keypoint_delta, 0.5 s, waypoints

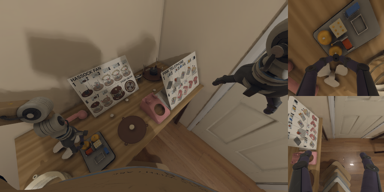R 297 240 205, 40 85 34, 64 0 -77, 126, tips 0 -74 146, 0 74 147. L -341 589 160, 0 100 0, 17 0 -98, 13, tips 0 16 145, 0 -14 146. Base. Camera 1461, 0 77 64, 100 0 0

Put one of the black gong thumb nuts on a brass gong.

R500500500500500500500500500t500500500i500500500 L499517502499500512503500487t500488495i500520491 B500500500
